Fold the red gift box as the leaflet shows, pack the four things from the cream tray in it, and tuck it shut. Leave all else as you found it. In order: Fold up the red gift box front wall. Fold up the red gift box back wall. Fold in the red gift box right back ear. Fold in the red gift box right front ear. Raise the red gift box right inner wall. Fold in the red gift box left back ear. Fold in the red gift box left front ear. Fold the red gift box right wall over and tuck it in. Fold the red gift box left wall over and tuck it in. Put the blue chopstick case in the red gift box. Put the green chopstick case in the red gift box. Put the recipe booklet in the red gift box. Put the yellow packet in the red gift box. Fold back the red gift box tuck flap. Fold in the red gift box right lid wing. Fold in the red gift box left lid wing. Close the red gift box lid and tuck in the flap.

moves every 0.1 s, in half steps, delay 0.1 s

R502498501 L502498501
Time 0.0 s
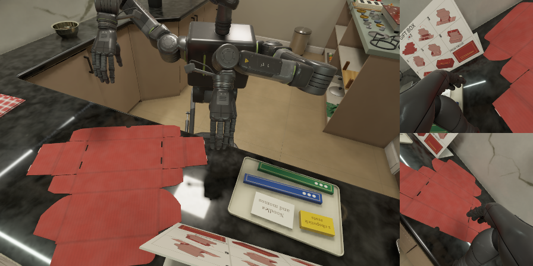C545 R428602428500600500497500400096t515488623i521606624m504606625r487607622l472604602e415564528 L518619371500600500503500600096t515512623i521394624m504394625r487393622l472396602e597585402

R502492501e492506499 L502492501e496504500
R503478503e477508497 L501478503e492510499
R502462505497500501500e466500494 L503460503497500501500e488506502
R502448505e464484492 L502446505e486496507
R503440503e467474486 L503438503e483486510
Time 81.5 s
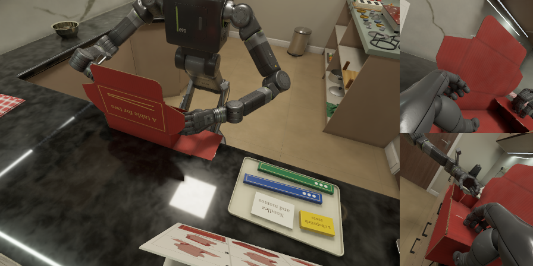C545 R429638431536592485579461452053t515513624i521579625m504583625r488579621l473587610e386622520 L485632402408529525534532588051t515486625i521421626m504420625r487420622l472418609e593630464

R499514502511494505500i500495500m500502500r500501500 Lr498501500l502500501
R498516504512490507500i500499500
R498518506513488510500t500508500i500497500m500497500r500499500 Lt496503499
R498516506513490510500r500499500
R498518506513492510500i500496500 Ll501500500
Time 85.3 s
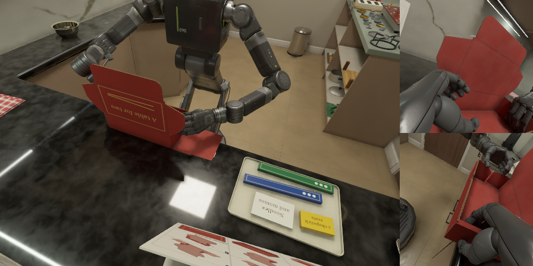C545 R427648434508599515590499456017t515535622i520566625m504569624r487571621l473588610e387615509 L485632401408529525534532588050t515486624i521421626m504420625r487421621l472418609e593630464

Rt504527487i499477492m501492498r500497500
Rt503527487r500497500 Lt496504500
Rt503527487i498481494m500494499r500497500
Ri500481493r500497500 Lr498501500
Rt504526487i500480492m500495499r500497500 Lt496503499
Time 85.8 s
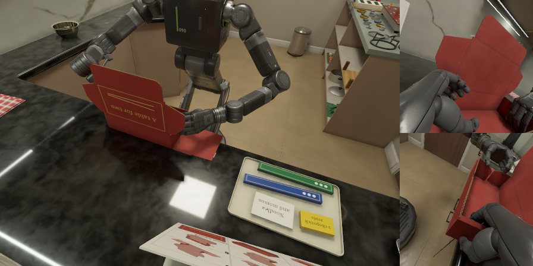C545 R426648435508599515589500455004t516541621i519559624m504562623r488566621l473588610e386615509 L485632402408529525535532588051t515486625i521421626m504420625r487420621l472418609e593630464

Rt504527486i499479491m500494498r500497500 Ll502500501
Rt503528486m500493498r500497499
hold
Rt505529485r500497500 Ll501500500
Lt496505500l501499500
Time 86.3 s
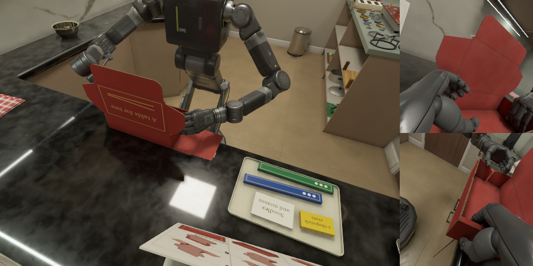C545 R426648435508599515590500456004t514540621i517558624m504560623r488562621l473588610e386615509 L485632402408529525534532588049t515485624i521421626m504420625r487420622l473418610e593630464

hold
Ll501499499
Ri503479491m501494497r500497499 Lt496505500l501500499
R500504494503500499500t504525488i503481493m501495498 Lr498502500l500499499
R500506494514500493500t503519491i503484494m500497498r500498500 Ll501500500
R499508491525502487500t502515494i502487495m500498498r500499500 Ll501500500
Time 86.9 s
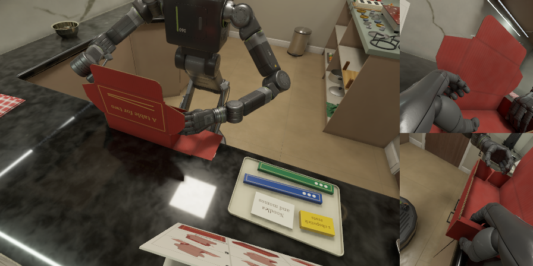C545 R426648435511597521590500456004t516540622i521558625m504560623r487562621l473588610e387615508 L485632402408529525534532588050t515486624i521421626m504420625r488420622l473418609e593630464

R499514491533502483500t501512496i500490496m500499499
R499518493532500485500t500510497i499491497 Lr497502500
R500522496524498490500t499508497i499493498m500500501 Ll501500500
R499530497516500494500t501510496i499492497m500501501
R498530499i499493497
